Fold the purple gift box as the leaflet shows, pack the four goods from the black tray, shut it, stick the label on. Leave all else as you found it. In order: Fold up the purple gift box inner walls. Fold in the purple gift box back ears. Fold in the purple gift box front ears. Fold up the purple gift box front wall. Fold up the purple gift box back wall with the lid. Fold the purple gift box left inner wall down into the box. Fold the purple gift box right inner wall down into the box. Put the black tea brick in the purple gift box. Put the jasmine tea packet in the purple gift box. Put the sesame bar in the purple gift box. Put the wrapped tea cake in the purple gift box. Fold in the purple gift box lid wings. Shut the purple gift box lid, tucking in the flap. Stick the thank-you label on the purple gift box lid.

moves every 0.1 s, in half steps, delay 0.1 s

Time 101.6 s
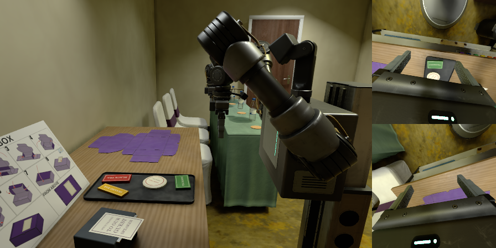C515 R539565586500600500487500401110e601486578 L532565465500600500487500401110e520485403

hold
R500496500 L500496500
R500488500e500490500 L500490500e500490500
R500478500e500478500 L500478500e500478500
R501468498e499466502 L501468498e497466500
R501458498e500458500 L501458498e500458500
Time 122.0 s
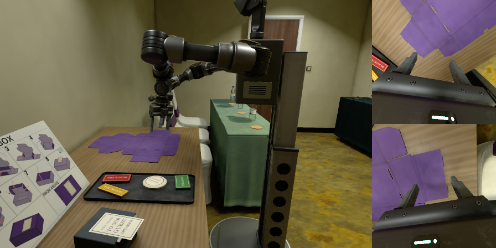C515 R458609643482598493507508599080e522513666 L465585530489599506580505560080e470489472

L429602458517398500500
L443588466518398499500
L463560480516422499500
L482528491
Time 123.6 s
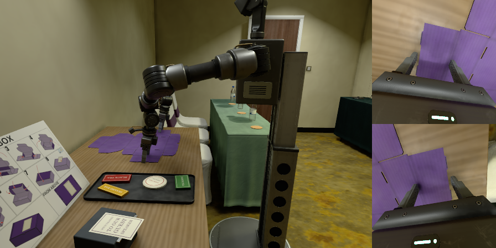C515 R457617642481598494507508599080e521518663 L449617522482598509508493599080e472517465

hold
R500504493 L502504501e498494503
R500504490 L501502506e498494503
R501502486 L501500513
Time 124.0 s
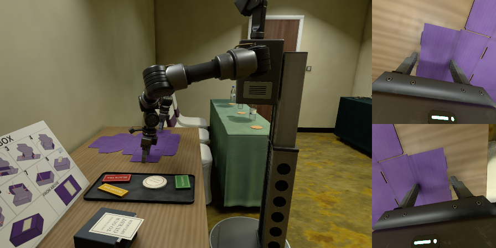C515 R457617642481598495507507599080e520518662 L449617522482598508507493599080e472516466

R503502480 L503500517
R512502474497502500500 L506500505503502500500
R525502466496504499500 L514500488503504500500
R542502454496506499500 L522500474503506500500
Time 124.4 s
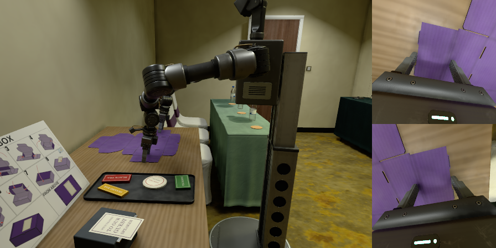C515 R457617640481598495508506599082e520519663 L449617524482598508508494599081e472516467

R555502441496506499500 L530500463503506500500
R562502436496506499500 L532500459503508500500
R565502436494508498500e512506511 L534500458504508498500
R562502436494508498500 L534500460504508498500
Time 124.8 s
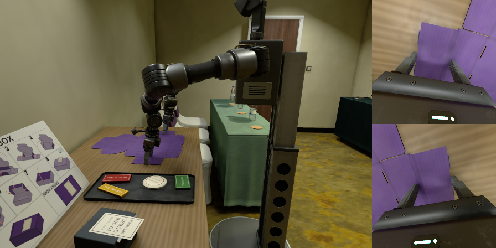C515 R467617632481598497512505599082e524519666 L453617516483598508512494599081e473515459

R561502438494508498500 L534500460504508498500
R553502445494506498500 L529500467503506500500
R542500454493506500500 L523498475503504500500
R526488467 L513488489
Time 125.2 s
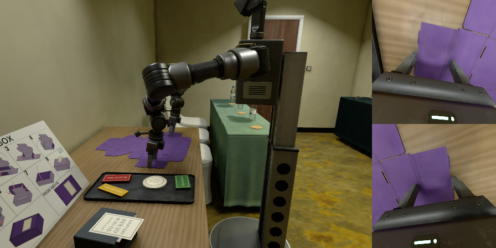C515 R478617623481598498517505598082e525520667 L459617508483598509517494598081e475515450

R511474478492502501500 L506474502507502498500
R497456483486500502500 L504456515512502497500
R495448479479500502500 L503446522520500497500
R494440471472500504500 L505440531528500496500
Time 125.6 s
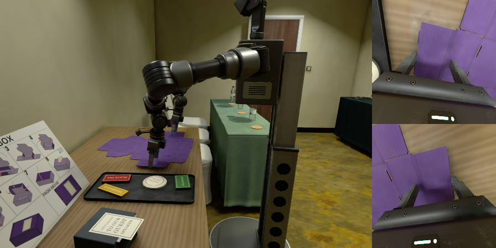C515 R481613619481598495518508598082e526519669 L461613505484598511518492598082e477512445

R493442465466500505480 L505442534534500495479
R494450468461500506500 L506452532538500493500
R496464475458498506462 L505464526540500492465e535502436
R498494486465500507500 L503496522535502493500
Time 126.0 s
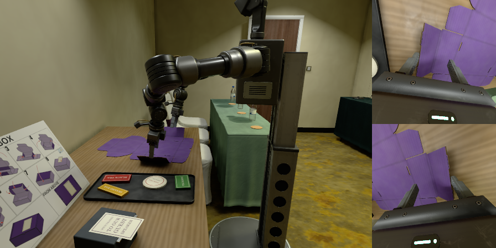C515 R480602615478595478518526595082e532515675 L461601509486595528517475595065e480508435

R498526489476500505460 L504526515524502495476
R499550492487500501473 L501550508514500495500
R497568488492498497474 L502570504508500496481
R497582488 L500586500
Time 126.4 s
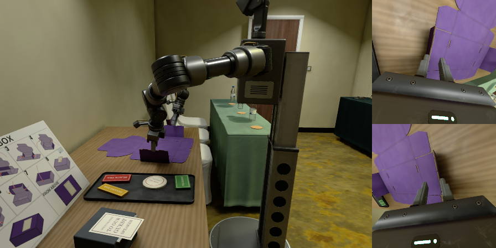C515 R480599615473590464516541590026e539517680 L462598511488590543517460590024e484509428

R486560492 L489552502
R497520500 L500520500
R510504500
L506496502
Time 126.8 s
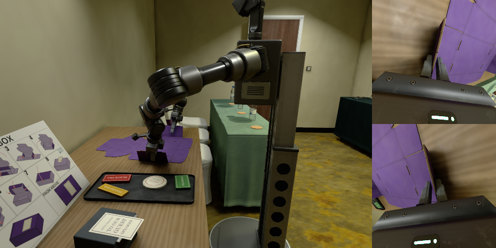C515 R479612614477590462517542589012e539524678 L461612511490589544516458589012e485517429

R499500502499500502487 L499500502500500500488
R496502502
hold
L502498501
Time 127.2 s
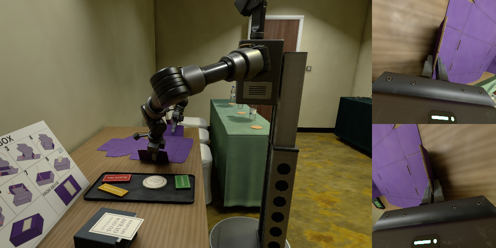C515 R480611614476589462516543589002e539524678 L462611511490589544516458589003e485517429

R502498497503500500500 L503496502497500500500
R499492494511500498500e478486489 L501492506492500501500
R495484489520500497500e461474479 L500484510483500503500
R495476486525500496500 L501478513475500504500
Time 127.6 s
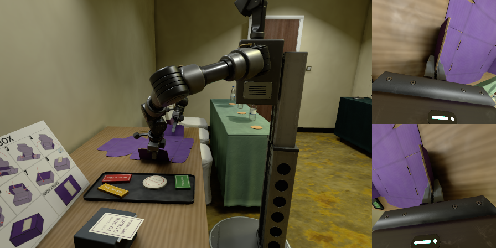C515 R480611614476590465517540590002e538524678 L462610511489590542517460590002e484516430

R496472482526500495500 L503472517472500504500
R497468480526500495500 L505468521472502504500
R495466476528500496500 L503466522472502504500e460456585
R496466472528500496500 L504466525472502504500
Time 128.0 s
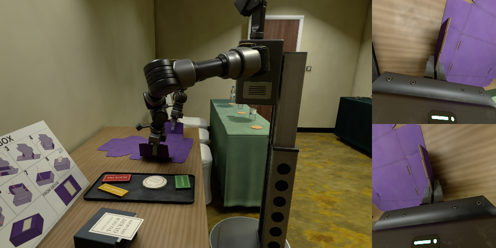C515 R480606612479596483518521596002e527517671 L462605513486596524517479596002e477510442

R495470474522498497500 L502470524475500504500
R495488489500498500500 L500490510497500500500
R501512508476500505500 L499512492524500495500
R506526519461500506500 L500528480540500492500
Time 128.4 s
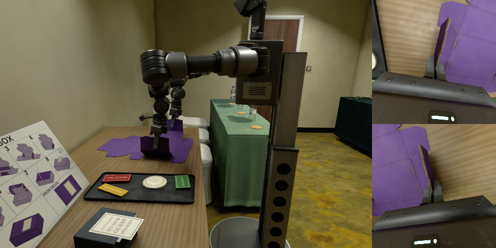C515 R479600608482598496518507598002e518512662 L463600517484598509518494598002e472504456

R504528518461500506540 L500528480540500492540
R501524516465500507540 L499526484535500493540
R500518510472502507540 L497520490528500496540
R500514510476502505540 L496516492524498495540
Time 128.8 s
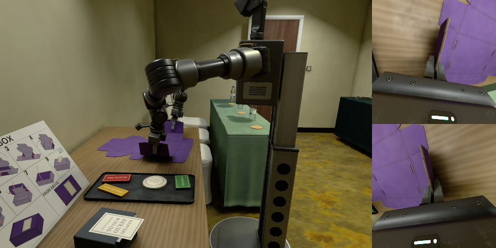C515 R480605612478593472516532593010e533519675 L462605513488593534518468593003e481512435

R501514508479500505540 L497512490522498497540
R501508506486500502540 L499508492514500498540
R495502504494500501540 L495502496506500499540
R461500506497500500528 L460498508502500501529
